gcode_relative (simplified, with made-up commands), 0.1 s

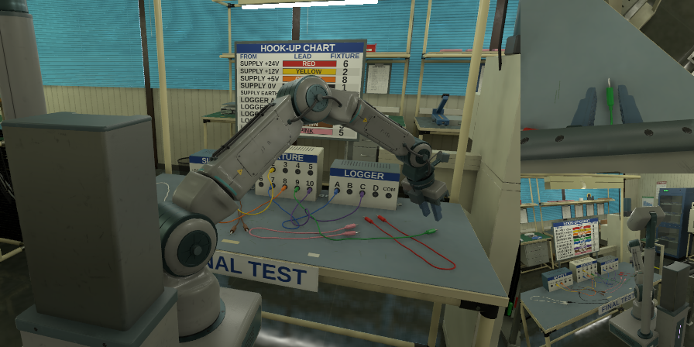R 590 -514 60, 35 -36 -86, -71 -70 0, 28. Base. Camera -499 -311 466, 93 26 -28, 27 -96 0

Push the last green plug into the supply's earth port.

G91 G1 X0.0 Y0.0 Z0.0 A0.0 B0.2 C0.2 S28.2
